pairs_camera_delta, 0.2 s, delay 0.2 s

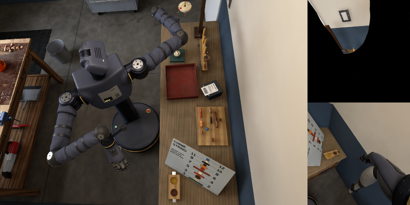R -167 296 1163, 12 38 92, 43 81 -39, 96, tips 15 -12 123, 21 106 124, 4 106 125, -13 107 122, -28 104 102. L 174 -544 1618, 30 68 66, -87 48 -10, 0, tips 15 -36 124, 16 -56 125, 7 -46 63, -10 -43 56, -22 -42 51. Camera 2424, -12 -38 -92

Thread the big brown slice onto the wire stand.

R: position x=+0 y=+1 z=+0 | L: position x=-3 y=-9 z=+4 rotation rx=+0.3 ry=+0.0 rz=-0.3 thumb thumb_x=+2 thumb_y=-18 thumb_z=-6 index index_x=+3 index_y=+16 index_z=-7 middle middle_x=+0 middle_y=+0 middle_z=+0 ring ring_x=+0 ring_y=+0 ring_z=+0 little little_x=+0 little_y=+0 little_z=+0
